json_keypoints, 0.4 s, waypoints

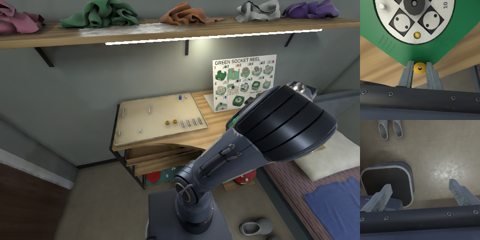R 328 -349 841, 0 0 -100, 0 -100 0, 110. L 418 318 859, 0 0 -100, 88 -48 0, 23. Base. Head 78 47. Camera -13 77 1309, 14 67 -73, 98 -20 0
{"right": {"points": [328.6, -349.5, 961.3, 328.3, -284.2, 841.4, 328.3, -414.2, 841.1]}, "left": {"points": [418.2, 318.5, 978.6, 436.6, 308.2, 858.6, 399.0, 328.6, 858.7]}, "base": [0.0, 0.0, 0.000], "head": [1.370, 0.821]}

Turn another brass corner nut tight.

{"right": {"points": [328.8, -349.1, 961.4, 328.7, -284.0, 841.5, 328.6, -414.0, 841.3]}, "left": {"points": [417.8, 319.0, 976.3, 419.7, 309.3, 856.3, 415.7, 328.9, 856.3]}, "base": [0.1, 0.0, 0.000], "head": [1.369, 0.821]}
